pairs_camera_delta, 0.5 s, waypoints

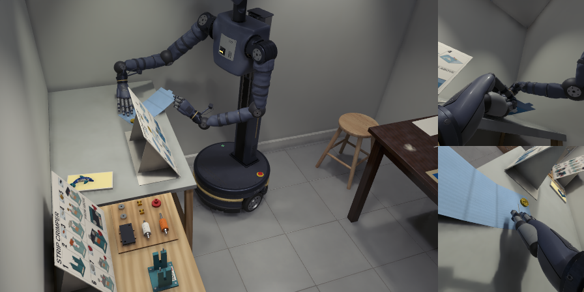R -524 -228 2296, -8 73 68, 28 67 -69, 30, tips 55 104 74, 27 143 97, 4 155 99, -17 145 97, -40 123 85. L -249 -275 2281, -72 -48 49, 33 39 86, 0, tips 15 -40 124, 17 -51 126, 6 -45 63, -10 -43 56, -22 -42 51. Base. Camera 1257, 5 -79 -62

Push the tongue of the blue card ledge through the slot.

R: position x=-1 y=+3 z=+5 rotation rx=+2.0 ry=+0.3 rz=+0.4 grip=-15 index index_x=+0 index_y=+0 index_z=+0 middle middle_x=-2 middle_y=-11 middle_z=+12 ring ring_x=+0 ring_y=-1 ring_z=+1 little little_x=+0 little_y=+0 little_z=+0 | L: position x=-14 y=-24 z=-40 rotation rx=+15.4 ry=+8.9 rz=-12.1 thumb thumb_x=+4 thumb_y=-10 thumb_z=-3 index index_x=+2 index_y=+10 index_z=-4 middle middle_x=+0 middle_y=+0 middle_z=+0 ring ring_x=+0 ring_y=+1 ring_z=+0 little little_x=+0 little_y=+0 little_z=+0 | base forward=+0 left=+0 turn_left=+0.0
